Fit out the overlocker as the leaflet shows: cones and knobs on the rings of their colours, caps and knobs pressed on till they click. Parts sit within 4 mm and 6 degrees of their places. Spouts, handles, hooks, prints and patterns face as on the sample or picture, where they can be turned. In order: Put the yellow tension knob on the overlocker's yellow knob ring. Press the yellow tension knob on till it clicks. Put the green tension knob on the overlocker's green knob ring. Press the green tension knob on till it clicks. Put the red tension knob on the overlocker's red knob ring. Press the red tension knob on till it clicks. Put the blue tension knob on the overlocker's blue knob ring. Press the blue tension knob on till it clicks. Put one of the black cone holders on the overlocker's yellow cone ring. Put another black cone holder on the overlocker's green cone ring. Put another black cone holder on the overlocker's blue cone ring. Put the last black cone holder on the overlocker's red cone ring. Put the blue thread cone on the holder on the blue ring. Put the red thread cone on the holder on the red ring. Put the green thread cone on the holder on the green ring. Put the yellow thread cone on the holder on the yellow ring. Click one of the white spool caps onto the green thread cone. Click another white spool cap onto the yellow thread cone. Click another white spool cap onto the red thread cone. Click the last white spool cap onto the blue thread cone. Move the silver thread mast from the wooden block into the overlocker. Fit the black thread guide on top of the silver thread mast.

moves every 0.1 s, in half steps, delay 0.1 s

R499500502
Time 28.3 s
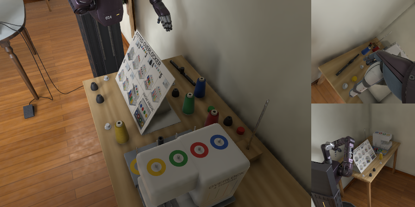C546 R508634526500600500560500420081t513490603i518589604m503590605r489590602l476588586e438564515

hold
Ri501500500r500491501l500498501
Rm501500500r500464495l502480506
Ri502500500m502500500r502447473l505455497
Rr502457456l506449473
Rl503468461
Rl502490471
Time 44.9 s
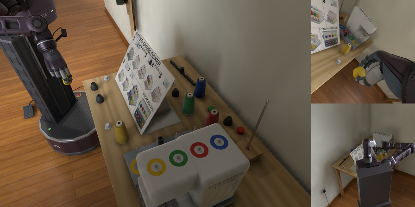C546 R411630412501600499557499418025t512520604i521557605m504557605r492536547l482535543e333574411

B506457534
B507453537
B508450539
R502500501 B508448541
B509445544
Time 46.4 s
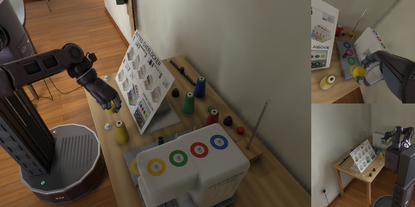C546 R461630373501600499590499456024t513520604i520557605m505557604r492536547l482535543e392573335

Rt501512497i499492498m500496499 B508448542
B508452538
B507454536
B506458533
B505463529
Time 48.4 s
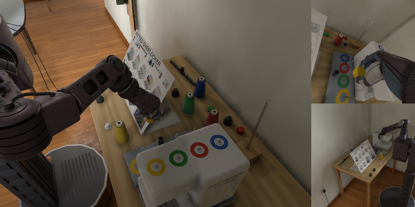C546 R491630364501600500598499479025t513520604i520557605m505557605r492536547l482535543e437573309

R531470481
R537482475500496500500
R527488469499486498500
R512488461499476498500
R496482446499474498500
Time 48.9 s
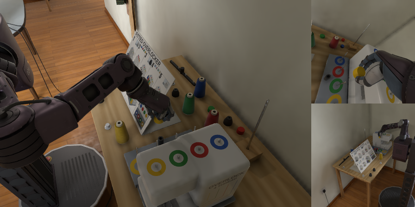C546 R498624357501600500599499485025t513520604i520557605m505557605r492536547l482535543e435576307

R487474433500476500500t502514497i498490498m500495499
R487466418500488500500t502516496i498489497m500494498
R489462410500502500500t502517496m500493498
R491466413499512498500
R495470420499518498500
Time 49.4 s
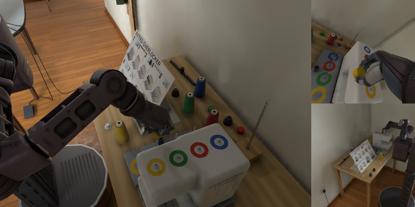C546 R496617337501600500600499495024t513520604i520557605m505556605r492536547l482535543e422589297

R496478428498522501500m500494498e477504489
R499492434498522501500e476488487
R499510447498520501500e480492490
R500526469t502513497i499491498m500496499e483498493
R500532487500506500500t502512497m500497499e486500494
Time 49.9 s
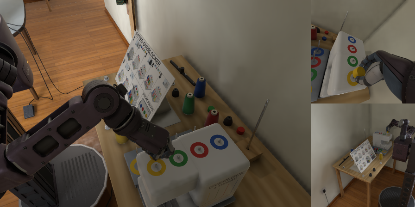C546 R496616320502600500597499478024t513520605i520557606m505556605r492536547l482535543e415591294

R501522497
Rt501512497
hold
R499500503
hold
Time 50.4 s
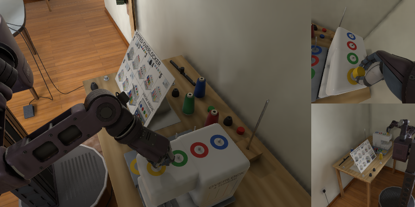C546 R496619319502600500597498477025t513520604i520557606m505557605r492536547l482535543e414591294

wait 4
R500500504
hold
hold
R499498503
hold
hold
R499494503500506500500
R499488503499512498500
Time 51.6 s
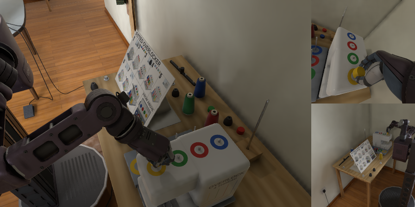C546 R496619320502600500597498476025t513520604i520557606m505557605r492536547l482535543e414591294

R499486503499516498500
R497486504498516501500
R497484504498514501500
R497488504500514500500
R499494503500514500500
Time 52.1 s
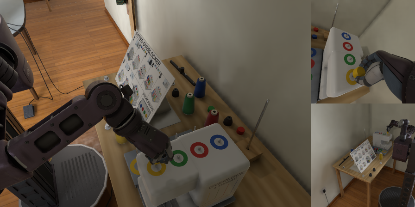C546 R496616320502600499593498464025t513520604i520557606m505557605r492536547l482535543e416588294

R501502502500512500500
R503516501500508500500
R501522502
R500518500
R498508501
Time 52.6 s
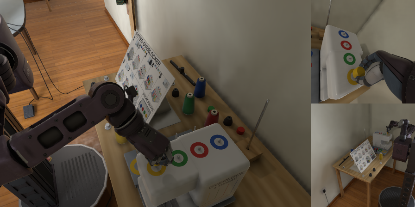C546 R496618320502600499590498457025t513520604i520557606m505557605r492536547l482535543e416585295

Re500484500
Re498486501
hold
hold
hold
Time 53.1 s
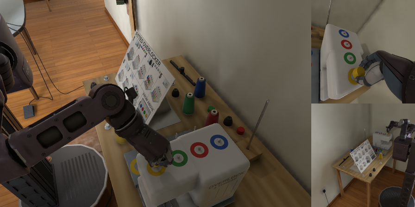C546 R496619320502600499590498457025t513520604i520557606m505557605r492536547l482535543e416583294

hold
R499498503500492500500
R499498503500484500500
R498496501500474500500
R498496501500468500500
R499492503500466500500
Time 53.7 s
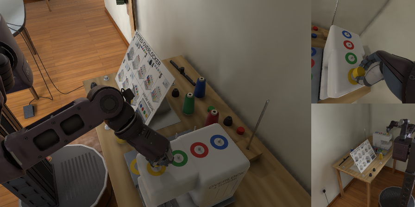C546 R496619320502600499594498467025t513520604i520557606m505557605r492536547l482535543e414582294

R500488504500466500500
R499486503500470500500
R501488502500476500500
R500502500500484500500
R498516501500492500500
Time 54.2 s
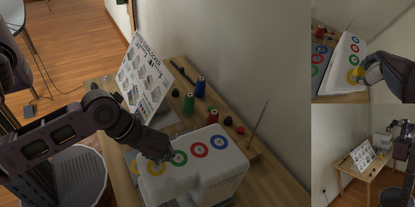C546 R496616320502600500600498493025t513520604i520557606m505557605r492536547l482535543e411582293

R499516503
hold
R499502503
hold
hold
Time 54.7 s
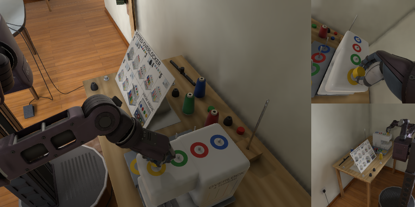C546 R496619320502600500600498497025t513520604i520557606m505557605r492536547l482535543e410581292

hold
R509484496500504500500
R520466486500508500500
R530450479500512500500
R532444475500514500500
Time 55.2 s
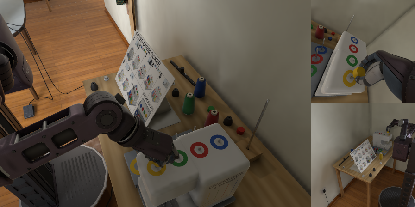C546 R498615317502600500600498493025t513520604i520557606m505557605r492536547l482535543e412582293

R527450478500514500500
R521460483499510498500
R512476492497506499500
hold
R499498503500500500500
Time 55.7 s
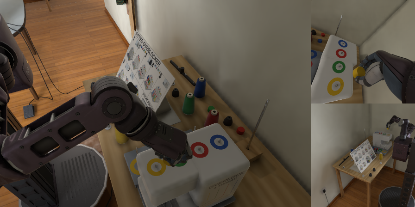C546 R504605313502600499599498485025t513520604i520557606m505557605r492536547l482535543e419583296

hold
hold
B499505499
B497517496
B495531493
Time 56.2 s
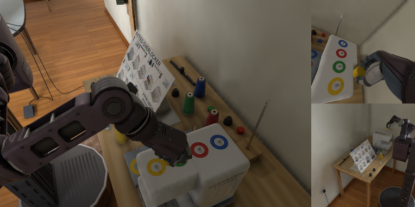C546 R503606313501600500599499485025t513520604i520557606m505557605r492536547l482535543e419583296

B494538491
B494535492
B496522495
R506508490
hold
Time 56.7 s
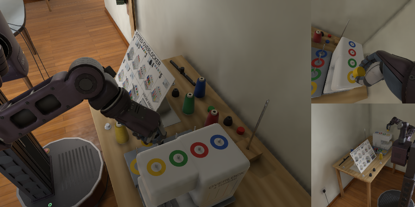C546 R491605324502600499598498482025t513520604i520557606m505557605r492536547l482535543e407583309

hold
hold
hold
hold
hold
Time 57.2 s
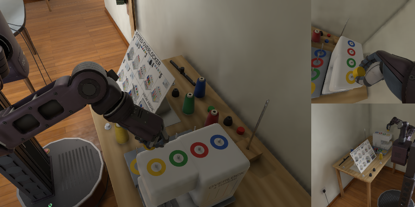C546 R492605323502600500598498482025t513520604i520557606m505557605r492536547l482535543e407583308

hold
R505518497
R510536493500502500500
R515546485500506500500
R516546483500510500500
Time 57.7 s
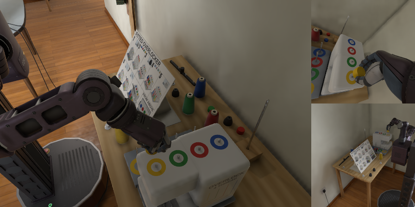C546 R494610322502600500598499481025t513520604i520557606m505557605r492536547l482535543e407583308

R511544487500508500500
R504538495
R500522500
R499510503
hold
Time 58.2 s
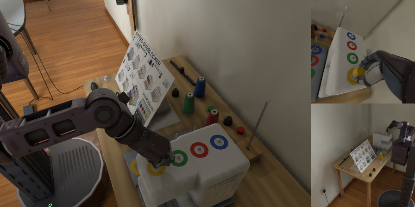C546 R496619319501600500597499477025t513520604i520557606m505557605r492536547l482535543e407583308

Rt501511498i498491497m500496498
hold
hold
R497504499501500497500
R495510498502500495500
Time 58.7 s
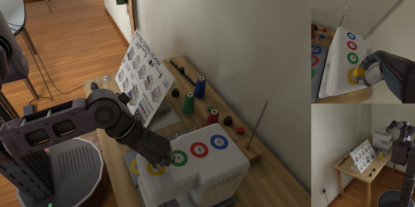C546 R496620319502600500597498477025t513519605i519556605m505556604r492536547l482535543e407583308

R495516498t501513497
R498516501
R499518503
R499516503
R498510501
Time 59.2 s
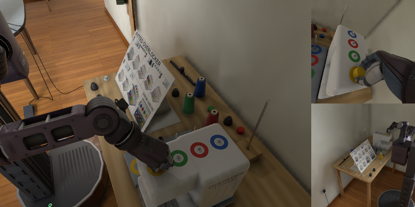C546 R496624319504600501597496477025t512519605i519557605m505556604r492536547l482535543e405583307

R498504501
Rt501514497i499491498m501496499
Rt502516496i499489497m500495498
Rt502517495m500494498
hold
Rt502517496
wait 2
Rt501509498i499494498m500497499
R499500503t500500499i500499500m500499500
Rt500498500i500502500m500502500
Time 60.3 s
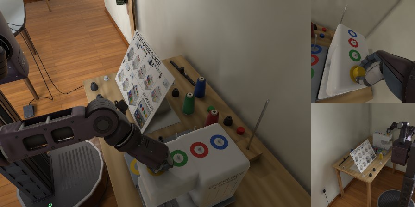C546 R496624319504600501597496477025t512519604i520557605m505556604r492536547l482535543e405583307

Rt500496500i500504500m500504500
R499500503t500490500i500511500m500511500r500500501l500500501
R499496503i500511500m500511501r500498505l500500503
R499482503t500494500i500507500r500499504l500499503
R501470502t500499500r500498504l501498505
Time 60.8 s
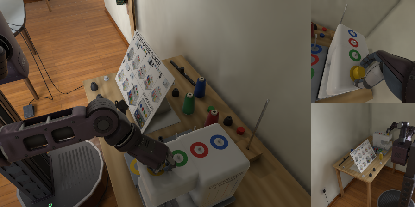C546 R496624319504600501597497477046t512510604i520568605m505568605r492535550l482535545e405583307

R505468502499502498500r500499504l501498503
R513474500500502496500
R525486496499500494500r500501503l500500502
R531496495499500494500r500500501
R528506497497500495500r500500501
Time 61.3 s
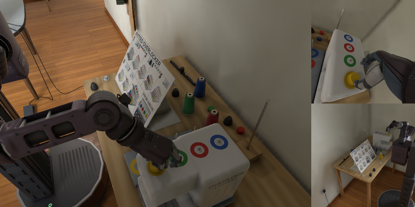C546 R500618318507600501597493476047t512510604i520569605m505569605r492534555l482533550e409584309

R518514500498500496500
R507522501
R501524502499500498500
R498528501t501500500
R502534499
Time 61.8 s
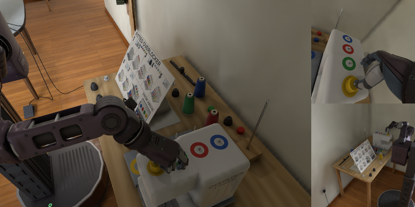C546 R503621318510600500597491477046t512511604i520569605m505569605r492534555l482533550e410585309

R504536498t501498501
hold
Rt501496502
hold
Rt501494502
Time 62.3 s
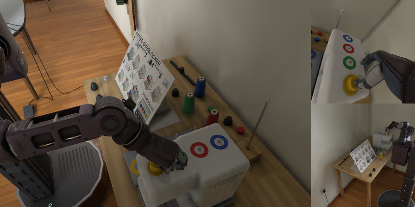C546 R502621318509600501597492477044t512513603i520569605m505569605r492534555l482533550e410585310

hold
Rt501493502
hold
Rt501492501
R504528500t501491501
R504514500
R504496500t501490500
R501478502
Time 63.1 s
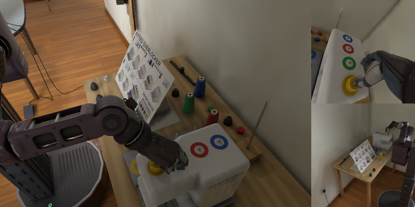C546 R503621317508600501597493477046t513511606i520569605m505569605r492534555l482533550e411585310

R493466517498498496500t501492499
R482466539499492498500t500502500
R479478563500488500500t499505500
R482492586498484501500t499506500
R493496603499482503500
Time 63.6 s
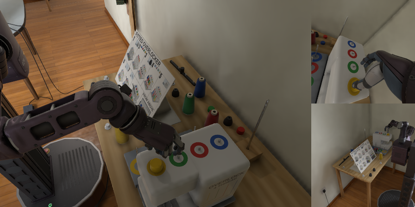C546 R500615329508600500598492484049t513507605i520569605m505569605r492534555l482533550e410584309

R501494610501484502500
R504484608501490502500
R503474605
R499476589501500502500
R495488573501504502500
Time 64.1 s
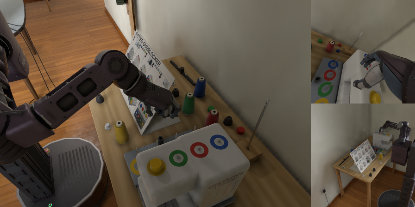C546 R500611353507600501599493492048t513509605i520569605m505569605r492534555l482533550e419587315

R494508548
R495528530500504500500
R495534516
Re497488499
Re497488495
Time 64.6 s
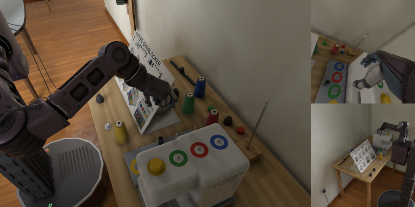C546 R499615362507600501599494489048t513509605i520569605m505569605r492534555l482533550e425589319

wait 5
R498500501
hold
hold
hold
B502498500
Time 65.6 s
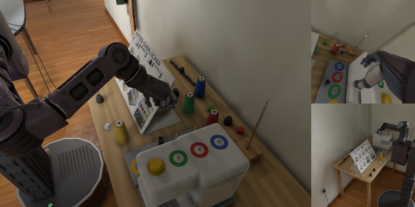C546 R499615362507600501599494489048t513509605i520569605m505569605r492534555l482533550e424588318

B509493500
B518485500
R507504501499500503500 B527478500
R509506500 B535471500
B542466500
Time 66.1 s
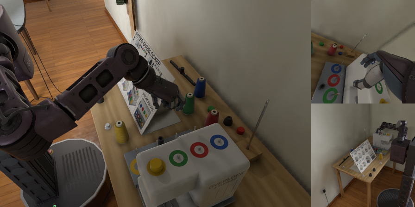C546 R507615359506600500599494489048t513509605i520569605m505569605r492534555l482533550e433588316

B546462500
B548461500
B549460500
B549460500
B545463500
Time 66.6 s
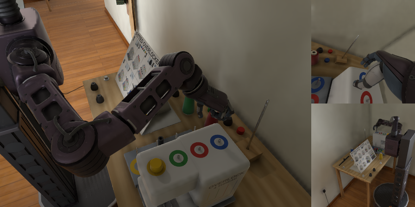C546 R539615349506600500599494489048t513509605i520569605m505569605r492534555l482533550e465588306

B541466500
B534472500
B526479500
B517486500
B508493500
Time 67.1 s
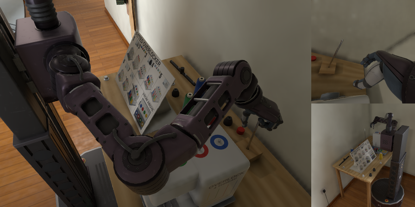C546 R565616342505600500599495489048t513509605i520569605m505569605r492534555l482533550e490588299

hold
hold
hold
hold
hold
